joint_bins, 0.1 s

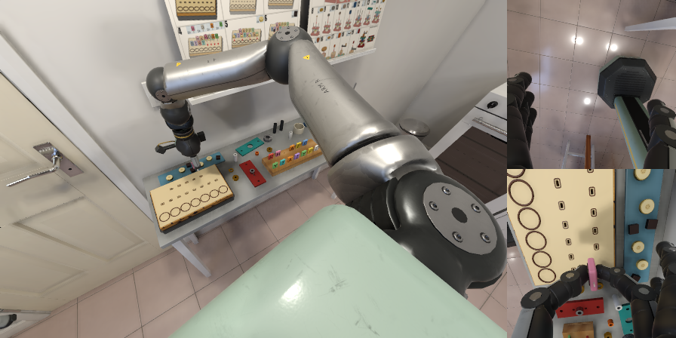R joints 103 24 -111 85 -75 10 158, 599 -147 144, 5 -1 -100, 99 -13 5, 1, tips 0 -9 144, 23 78 145, 0 9 145, -23 78 145. L joints -9 123 16 134 -69 25 -124, 368 365 260, 0 0 -100, 0 -100 0, 126, tips 0 76 145, 23 -74 147, 0 -74 147, -23 -74 147. Torso joints 739. Base. Head -37 51. Camera 116 -45 661, 50 -39 -77, -61 -80 0

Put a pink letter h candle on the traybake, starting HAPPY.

125 112 128 113 129 131 130 0 128 128 128 128 128 128 128 128 128 128 128 128 128 128 128 128 128 128 128 255 128 128 128 128 128 128 128 128 128 128 128 128 128 128 128 128 128 128
